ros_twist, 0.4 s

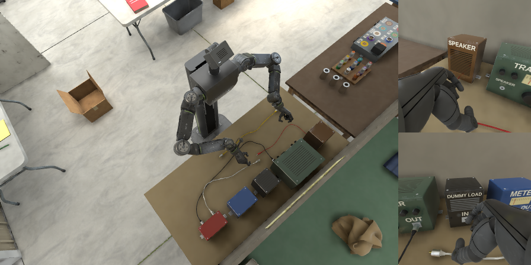R 537 -131 136, 30 58 -76, 89 -46 1, 20, tips 13 17 90, 14 62 92, 5 37 62, -8 33 56, -18 33 50. L 503 251 112, 50 -50 -71, -70 -71 0, 19, tips 13 -17 90, 14 -61 92, 6 -36 62, -8 -33 55, -18 -32 49. Base. Camera 808 -575 1674, -38 19 -91, 63 77 -10

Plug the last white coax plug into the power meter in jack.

right_twist: {linear: {x: 0.042, y: 0.087, z: -0.140}, angular: {x: -0.08, y: 0.04, z: 0.39}}
right_gripper: {position: 0.020}
right_thumb: {thumb_x: 0.000, thumb_y: 0.000, thumb_z: 0.000}
right_index: {index_x: 0.000, index_y: 0.000, index_z: 0.000}
right_middle: {middle_x: 0.000, middle_y: 0.000, middle_z: 0.000}
right_ring: {ring_x: 0.000, ring_y: 0.000, ring_z: 0.000}
right_little: {little_x: 0.000, little_y: 0.000, little_z: 0.000}
left_twist: {linear: {x: 0.000, y: 0.001, z: 0.000}, angular: {x: 0.00, y: 0.00, z: 0.00}}
left_gripper: {position: 0.019}
left_thumb: {thumb_x: 0.000, thumb_y: 0.000, thumb_z: 0.000}
left_index: {index_x: 0.000, index_y: 0.000, index_z: 0.000}
left_middle: {middle_x: 0.000, middle_y: 0.000, middle_z: 0.000}
left_ring: {ring_x: 0.000, ring_y: 0.000, ring_z: 0.000}
left_little: {little_x: 0.000, little_y: 0.000, little_z: 0.000}
cmd_vel: {linear: {x: 0.000, y: 0.000}, angular: {z: 0.000}}
